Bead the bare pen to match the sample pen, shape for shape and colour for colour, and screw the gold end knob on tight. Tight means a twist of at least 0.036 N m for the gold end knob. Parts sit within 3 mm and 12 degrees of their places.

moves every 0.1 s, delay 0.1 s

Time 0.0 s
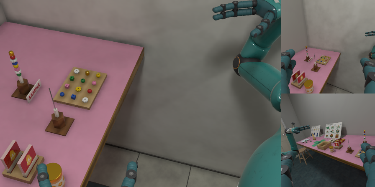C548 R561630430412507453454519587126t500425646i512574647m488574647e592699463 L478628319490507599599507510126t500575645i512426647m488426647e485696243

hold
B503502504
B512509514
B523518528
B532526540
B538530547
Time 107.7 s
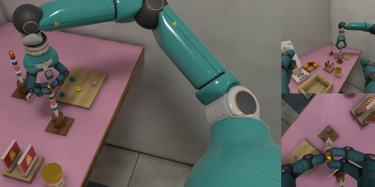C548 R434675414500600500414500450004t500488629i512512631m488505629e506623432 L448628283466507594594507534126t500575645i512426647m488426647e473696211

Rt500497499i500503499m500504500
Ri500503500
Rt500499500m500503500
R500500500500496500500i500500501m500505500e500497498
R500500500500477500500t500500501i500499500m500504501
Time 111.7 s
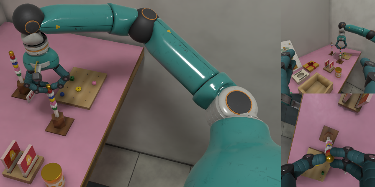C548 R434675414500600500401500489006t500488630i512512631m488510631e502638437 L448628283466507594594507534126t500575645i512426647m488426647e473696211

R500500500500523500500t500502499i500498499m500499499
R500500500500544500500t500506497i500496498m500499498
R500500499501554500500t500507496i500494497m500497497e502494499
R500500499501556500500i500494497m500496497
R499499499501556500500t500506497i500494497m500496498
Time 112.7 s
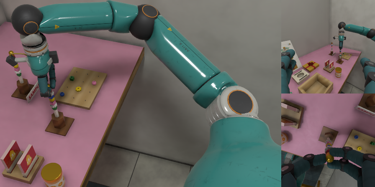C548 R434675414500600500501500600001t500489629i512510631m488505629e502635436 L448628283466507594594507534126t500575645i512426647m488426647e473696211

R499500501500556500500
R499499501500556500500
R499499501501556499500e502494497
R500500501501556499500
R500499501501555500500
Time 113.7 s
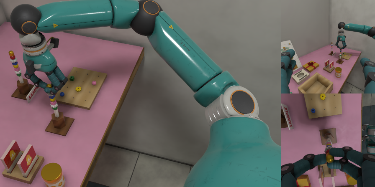C548 R434675414500600500587500451001t500490629i512510631m488505629e503630434 L448628283466507594594507534126t500575645i512426647m488426647e473696211

R501500500501556500500
R501500500501556500500e503492498
R501499500501555500500
R501500500501554500500i500491495
R500500500501545500500
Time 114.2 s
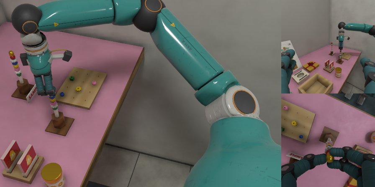C548 R434675415500600500513500401001t500490629i512510631m488505630e505627433 L448628283466507594594507534126t500575645i512426647m488426647e473696211

R500500500500535500500
R501500500500530500500
R501500500500529500500
R500500500501529500500
R500500500501529500500
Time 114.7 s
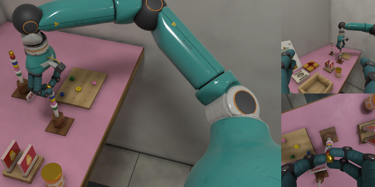C548 R434675415500600500442500418001t500490629i512510630m488505630e506625433 L448628283466507594594507534126t500575645i512426647m488426647e473696211

R500500499500529500500e502494497
R500500499500527500500
R500499500500517500500
hold
R500500500500501500500
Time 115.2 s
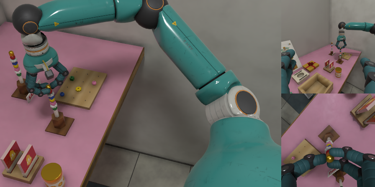C548 R434675414500600500414500449000t500490629i512510630m488505630e506623432 L448628283466507594594507534126t500575645i512426647m488426647e473696211

hold
Rt500505497i500493496m500499500
Rt500502499i500498499m500499500
Rt500499500i500501500m500501500
Rt500498500i500502500m500502500
Rt500497500i500503500m500504500
Rt500496500i500504500m500505500
hold
Ri500503499m500503500
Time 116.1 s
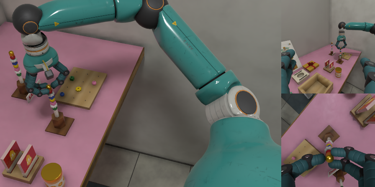C548 R434675414500600500414500449008t500486629i512514631m488508630e506623432 L448628283466507594594507534126t500575645i512426647m488426647e473696211

Ri500500499m500504501
Ri500499500m500504501
R500500500500497500500
R500500501500481500500
R500500501500463500500
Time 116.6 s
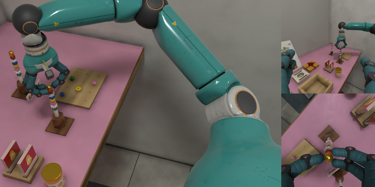C548 R434675414500600500416500445013t500484629i512515630m488514631e506623432 L448628283466507594594507534126t500575645i512426647m488426647e473696211

R499500501499455500500
R499500501499454500500
R499500500499453500500
R499500500500453500500e499503500
R499500500500454500500
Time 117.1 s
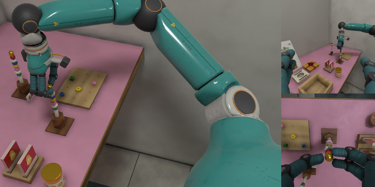C548 R434675415500600500484500401013t500484629i512514630m488514631e505626433 L448628283466507594594507534126t500575645i512426647m488426647e473696211

R500500500499454500500
R500500500499453500500
R499500500500456500500
R499500499500472500500
hold
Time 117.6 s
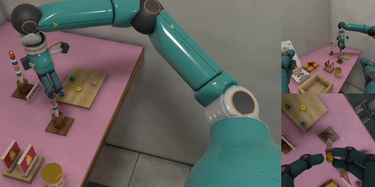C548 R434675414500600500561500421013t500484629i512514630m488514631e504629434 L448628283466507594594507534126t500575645i512426647m488426647e473696211

hold
Rt500505500i500496500m500496500
Rt500506500i500495500m500495500
Ri500495500m500495500
Rt500499500i500495500m500498500
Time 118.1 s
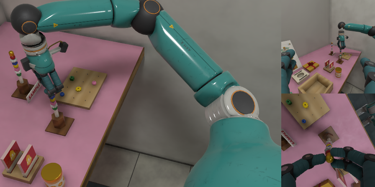C548 R434675414500600500564500423006t500488630i512511631m488511631e504629434 L448628283466507594594507534126t500575645i512426647m488426647e473696211

Rt500501498i500498499m500498499
Rt500505496i500497497m500496497
Rt500507496i500496497m500495497
Rt500505497i500497498m500497498
Rt500505497i500496498m500496498
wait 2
R500500500500509500500t500505497
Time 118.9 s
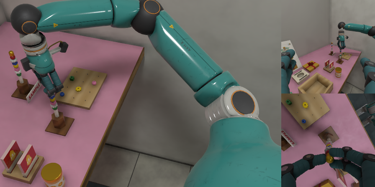C548 R434675414500600500564500423004t500489628i512510630m488509630e504629434 L448628283466507594594507534126t500575645i512426647m488426647e473696211

R500500500500517500500i500495498m500496498
R500500501500521500500t500506497e502495499
R501500501500521500500
R501500500501521500500t500505498i500496498
R500500500501521500500
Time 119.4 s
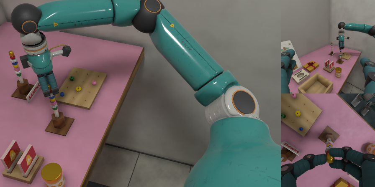C548 R434675415500600500536500407002t500490628i512509630m488509630e504628434 L448628283466507594594507534126t500575645i512426647m488426647e473696211

R500500500500521500500
R500500500500521500500
R500500500500521500500
R500500500500521500500
R501500500500522500500
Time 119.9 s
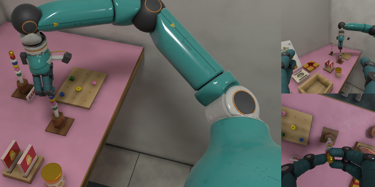C548 R434675415500600500498500400002t500490629i512509630m488509630e505627433 L448628283466507594594507534126t500575645i512426647m488426647e473696211

R501500500501521500500
R500500500501515500500i500496498
R499500500500509500500
R499500500500507500500m500494498
R500500500500507500500t500506496i500496498m500493497
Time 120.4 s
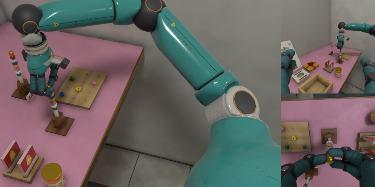C548 R434675415500600500471500404002t500490629i512508630m488510630e505626433 L448628283466507594594507534126t500575645i512426647m488426647e473696211

R500500500500507500500t500507496
R500500500500507500500m500492496
R500500500500507500500i500496498
R500500500500508500500t500507496
R500500500500508500500
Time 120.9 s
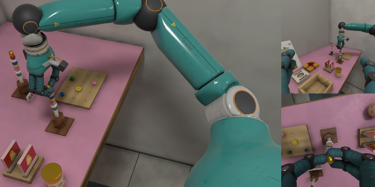C548 R434675414500600500459500409001t500490628i512507629m488510630e505626433 L448628283466507594594507534126t500575645i512426647m488426647e473696211

R500500500500507500500
R500500500500507500500
R499500500500507500500
R499500500500507500500
R500500500500507500500
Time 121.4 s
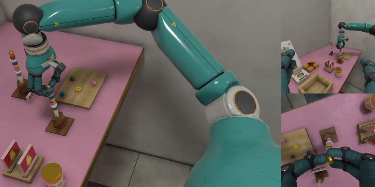C548 R434675414500600500447500415001t500490629i512507629m488510630e506625433 L448628283466507594594507534126t500575645i512426647m488426647e473696211

R500500500500498500500
hold
hold
hold
hold
